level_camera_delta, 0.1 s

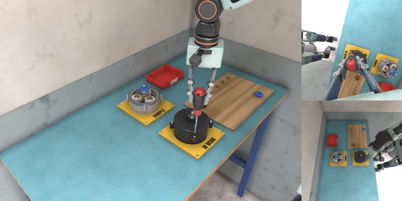R 147 490 669, 0 100 0, -98 0 21, 32. Base. Camera 1583, -1 60 80, 100 1 0

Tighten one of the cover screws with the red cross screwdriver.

R500502499500558500468 B500500500
